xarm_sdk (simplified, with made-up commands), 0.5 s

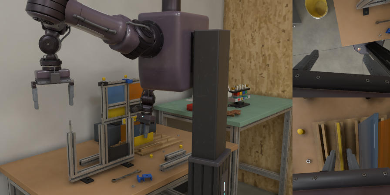R 413 -393 799, 5 20 -98, 96 -27 -1, 26. L 363 304 1116, -1 0 -100, -50 -87 0, 110. Base. Camera -467 1083 1344, 49 -85 -19, -86 -50 -1
right.set_servo_cartesian([412.8, -393.4, 798.8, -179.4, -12.1, 74.4])
right.set_gripper_position(200)
left.set_servo_cartesian([363.4, 304.3, 1115.8, 179.9, 0.5, -30.1])
left.set_gripper_position(850)
base.move(0.0, 0.0, 0.0)

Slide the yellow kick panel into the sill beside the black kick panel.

right.set_servo_cartesian([412.0, -392.5, 799.2, -179.6, -11.7, 74.4])
right.set_gripper_position(0)
left.set_servo_cartesian([362.5, 304.3, 1116.0, 179.9, 0.4, -30.1])
base.move(0.1, 0.1, 0.0)
